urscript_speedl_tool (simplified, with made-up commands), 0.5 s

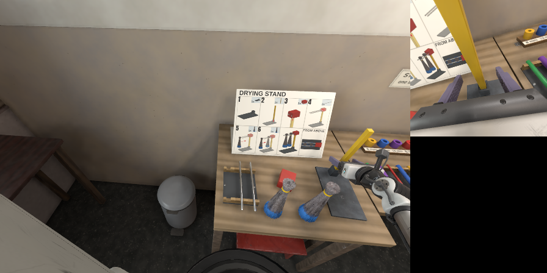R 549 583 440, 13 50 86, 99 0 -15, 76. Base. Camera 686, 0 71 70, 100 0 0

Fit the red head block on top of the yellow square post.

speedl(in_tool([-0.014, -0.015, -0.125, 0.06, -0.23, -0.57]), a=5)
rq_move(79)
set_base([0.000, 0.000, 0.000])
